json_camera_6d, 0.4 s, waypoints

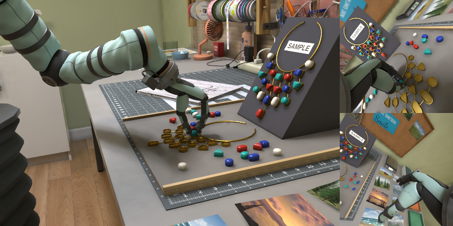R 20 -175 417, 7 95 30, 99 -4 -11, 81, tips 13 -10 103, 18 89 104, 3 90 105. L 51 31 727, 7 95 30, -97 14 -22, 7, tips 13 -28 104, 18 -48 106, 4 -48 105. Camera 286, -7 -95 -30
{"right": {"position": [0.020, -0.175, 0.417], "rotation": [0.097, -0.306, 0.947, 0.993, -0.037, -0.113], "gripper": 0.081, "thumb": [0.013, -0.010, 0.103], "index": [0.018, 0.089, 0.104], "middle": [0.003, 0.090, 0.105]}, "left": {"position": [0.051, 0.031, 0.727], "rotation": [0.250, 0.275, -0.928, -0.965, 0.143, -0.218], "gripper": 0.007, "thumb": [0.013, -0.028, 0.104], "index": [0.018, -0.048, 0.106], "middle": [0.004, -0.048, 0.105]}}

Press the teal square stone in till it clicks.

{"right": {"position": [0.020, -0.175, 0.417], "rotation": [0.097, -0.306, 0.947, 0.993, -0.036, -0.113], "gripper": 0.081, "thumb": [0.013, -0.010, 0.103], "index": [0.018, 0.089, 0.104], "middle": [0.003, 0.090, 0.105]}, "left": {"position": [0.050, 0.035, 0.728], "rotation": [0.250, 0.275, -0.928, -0.965, 0.143, -0.218], "gripper": 0.000, "thumb": [0.013, -0.034, 0.103], "index": [0.018, -0.043, 0.104], "middle": [0.004, -0.048, 0.104]}}
